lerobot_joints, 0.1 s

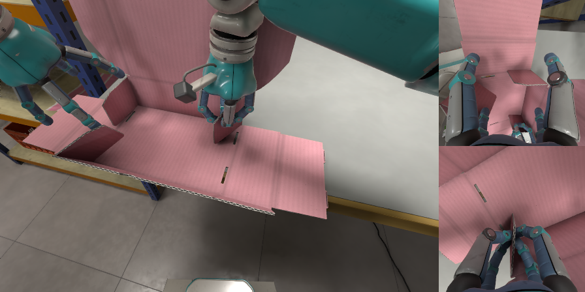R joints 47 6 -51 79 42 -97 58, 419 -2 832, 0 6 -100, 100 9 1, 0, tips 0 -4 119, 10 0 119, 0 9 119, -8 0 118. L joints 85 63 -114 117 53 -38 -56, 430 243 875, 31 -18 -93, 81 56 16, 126, tips 0 72 123, 72 0 123, 0 -72 123, -73 0 123. Torso joints 502. Base. Head 1 51. Camera 150 1 1090, 63 2 -78, 2 -100 0
{"right_j1.pos": 47.5, "right_j2.pos": 6.2, "right_j3.pos": -50.7, "right_j4.pos": 78.7, "right_j5.pos": 42.3, "right_j6.pos": -97.1, "right_j7.pos": 57.7, "right_grip.pos": 0, "right_thumb_x.pos": 0.0, "right_thumb_y.pos": -4.2, "right_thumb_z.pos": 119.0, "right_index_x.pos": 10.4, "right_index_y.pos": 0.0, "right_index_z.pos": 119.5, "right_middle_x.pos": 0.0, "right_middle_y.pos": 9.2, "right_middle_z.pos": 118.7, "right_ring_x.pos": -7.9, "right_ring_y.pos": 0.0, "right_ring_z.pos": 117.8, "left_j1.pos": 84.5, "left_j2.pos": 62.9, "left_j3.pos": -114.2, "left_j4.pos": 117.5, "left_j5.pos": 53.4, "left_j6.pos": -37.5, "left_j7.pos": -55.9, "left_grip.pos": 100, "left_thumb_x.pos": 0.0, "left_thumb_y.pos": 72.5, "left_thumb_z.pos": 123.3, "left_index_x.pos": 72.2, "left_index_y.pos": 0.0, "left_index_z.pos": 123.2, "left_middle_x.pos": 0.0, "left_middle_y.pos": -72.5, "left_middle_z.pos": 123.4, "left_ring_x.pos": -72.5, "left_ring_y.pos": 0.0, "left_ring_z.pos": 123.0, "t1.pos": 501.6, "forward.pos": 0.0, "left.pos": 0.0, "turn_left.pos": 0.0, "pan.pos": 1.4, "tilt.pos": 51.0}

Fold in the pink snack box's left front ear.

{"right_j1.pos": 47.3, "right_j2.pos": 5.7, "right_j3.pos": -50.6, "right_j4.pos": 75.2, "right_j5.pos": 43.2, "right_j6.pos": -95.8, "right_j7.pos": 55.9, "right_grip.pos": 0, "right_thumb_x.pos": 0.0, "right_thumb_y.pos": 19.6, "right_thumb_z.pos": 97.5, "right_index_x.pos": -23.0, "right_index_y.pos": 0.0, "right_index_z.pos": 87.9, "right_middle_x.pos": 0.0, "right_middle_y.pos": -23.3, "right_middle_z.pos": 87.6, "right_ring_x.pos": 23.1, "right_ring_y.pos": 0.0, "right_ring_z.pos": 87.7, "left_j1.pos": 89.1, "left_j2.pos": 69.2, "left_j3.pos": -115.5, "left_j4.pos": 119.8, "left_j5.pos": 57.7, "left_j6.pos": -35.8, "left_j7.pos": -61.7, "left_grip.pos": 100, "left_thumb_x.pos": 0.0, "left_thumb_y.pos": 72.2, "left_thumb_z.pos": 123.4, "left_index_x.pos": 72.4, "left_index_y.pos": 0.0, "left_index_z.pos": 123.1, "left_middle_x.pos": 0.0, "left_middle_y.pos": -74.0, "left_middle_z.pos": 122.8, "left_ring_x.pos": -72.6, "left_ring_y.pos": 0.0, "left_ring_z.pos": 122.9, "t1.pos": 501.6, "forward.pos": 0.2, "left.pos": 0.0, "turn_left.pos": 0.0, "pan.pos": 1.4, "tilt.pos": 50.9}
